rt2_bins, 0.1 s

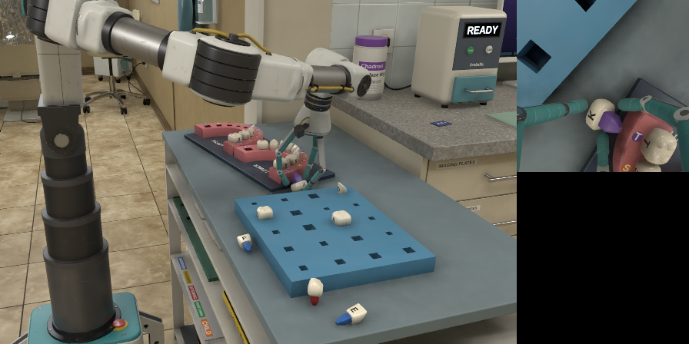R 536 -220 24, -9 19 -98, -24 95 21, 44, tips 0 -28 199, 25 14 200, -25 14 200. Base. Camera 66 -1328 527, 29 88 -37, 95 -31 2

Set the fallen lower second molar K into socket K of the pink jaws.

0 128 128 128 128 128 128 190 128 128 128 128 128 128 128 128 128 128 128 128
